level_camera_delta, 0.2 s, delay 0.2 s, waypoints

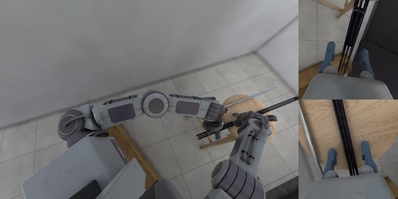R 498 552 88, 47 87 13, 33 -4 -94, 62. L 334 553 37, 36 84 -41, 28 -52 -81, 62. Base. Camera 1026, 0 93 36, 100 0 0

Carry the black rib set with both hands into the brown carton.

R503505501500500500500 L502504498499500500460 B500500500
